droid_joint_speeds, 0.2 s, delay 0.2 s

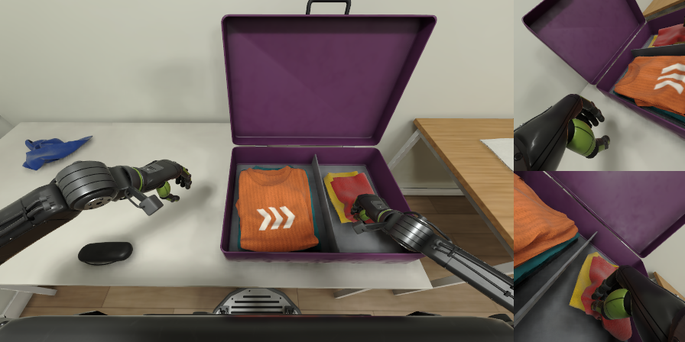R joints -16 64 -18 120 11 -43 56, 390 -338 64, 15 -1 -99, 99 0 15, 0, tips 14 37 126, 21 51 126, 1 52 127, -13 48 123, -27 49 109. L joints 20 67 -27 140 49 -67 35, 377 207 228, 8 -5 -100, -90 42 -10, 26, tips 15 -26 124, 21 -67 125, 4 -67 125, -12 -68 122, -27 -70 109. Torso joints 474. Base. Head 0 52. Camera 97 0 675, 62 0 -79, 0 -100 0

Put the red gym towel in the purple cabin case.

[-0.16, 0.06, 0.14, 0.19, -0.11, -0.06, 0.13, 1.00, 0.000, 0.000, 0.000, 0.000, 0.000, 0.000, 0.000, 0.000, 0.000, 0.000, 0.000, 0.000, 0.000, 0.000, 0.000, 0.00, 0.00, 0.00, 0.00, 0.00, 0.00, 0.00, 0.73, 0.000, 0.000, 0.000, 0.000, 0.000, 0.000, 0.000, 0.000, 0.000, 0.000, 0.000, 0.000, 0.000, 0.000, 0.000, 0.001, 0.000, 0.000, 0.00, 0.00, 0.00]
